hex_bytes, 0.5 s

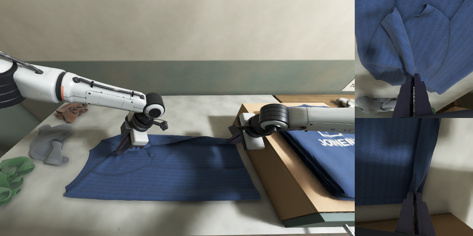R 259 458 331, 0 93 37, 0 -37 93, 4. L -230 419 258, -61 78 -11, 35 15 -92, 4. Base. Head 0 43. Camera 1291, 0 68 73, 100 0 0

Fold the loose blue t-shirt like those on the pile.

8017E67F9800800800FE87CD90A8A97A9846741FC0800800800800800
